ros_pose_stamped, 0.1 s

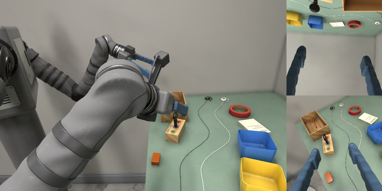R 457 -428 237, 71 44 -55, 50 -86 -3, 66. L 572 -159 271, 61 -64 -46, 74 67 4, 124. Camera 198 -788 476, 40 82 -40, 87 -48 -10
right_pose: {position: {x: 0.4567, y: -0.4278, z: 0.2368}, orientation: {x: -0.853, y: -0.223, z: -0.451, w: 0.138}}
right_gripper: {position: 0.0656}
left_pose: {position: {x: 0.5718, y: -0.1585, z: 0.2712}, orientation: {x: 0.358, y: 0.777, z: -0.192, w: 0.481}}
left_gripper: {position: 0.1240}

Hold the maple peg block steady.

right_pose: {position: {x: 0.4886, y: -0.3878, z: 0.2161}, orientation: {x: -0.880, y: -0.243, z: -0.390, w: 0.123}}
right_gripper: {position: 0.0556}
left_pose: {position: {x: 0.5689, y: -0.1992, z: 0.2183}, orientation: {x: 0.381, y: 0.795, z: -0.186, w: 0.434}}
